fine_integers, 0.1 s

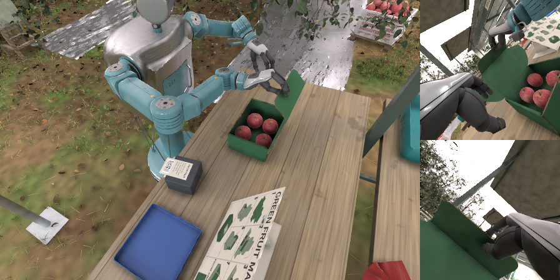R 660 -26 303, 86 6 -50, 50 3 86, 0, tips 16 41 123, 26 53 125, 1 52 126. L 507 189 217, 38 -18 -91, -82 38 -42, 59, tips 15 -10 124, 22 -84 125, 4 -84 125. Base. Camera 763 -667 810, -35 52 -78, 87 49 -6
65965,-2572,30281,15445,16478,9515,0,1638,4103,12308,2621,5300,12491,95,5195,12607,50745,18940,21692,-15356,24134,-5394,5947,1504,-976,12424,2159,-8408,12517,374,-8439,12502,0,0,0

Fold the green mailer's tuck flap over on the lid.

66211,-2537,27311,14390,15301,10414,0,1763,6202,11402,1985,3702,11710,460,3981,11915,50821,18963,21695,-15359,24134,-5397,5963,1468,-959,12421,2156,-8429,12518,377,-8459,12505,3,11,2
